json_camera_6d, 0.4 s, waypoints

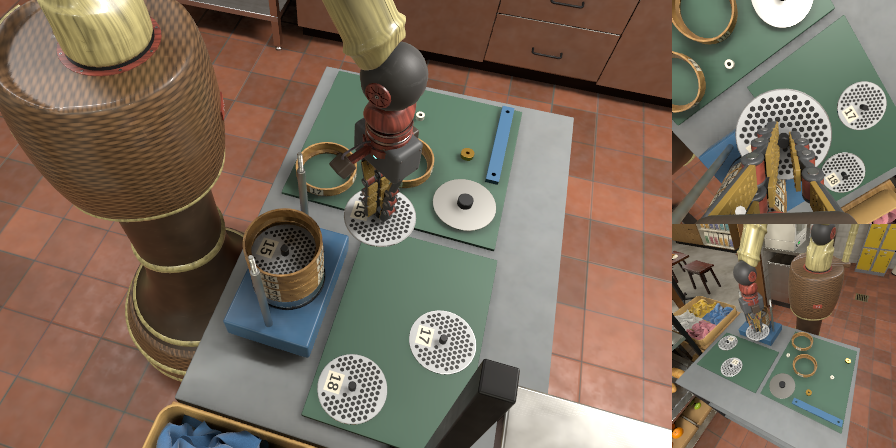R 74 -28 897, 1 54 84, 63 65 -43, 11. Base. Camera 959, 0 -54 -84
{"arm": {"position": [0.074, -0.028, 0.897], "rotation": [0.776, -0.535, 0.333, 0.630, 0.646, -0.430], "gripper": 0.011}, "base": [0.000, 0.000, 0.000]}

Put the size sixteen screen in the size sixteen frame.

{"arm": {"position": [-0.052, 0.002, 0.862], "rotation": [0.777, -0.532, 0.336, 0.629, 0.650, -0.426], "gripper": 0.000}, "base": [0.000, 0.000, 0.000]}
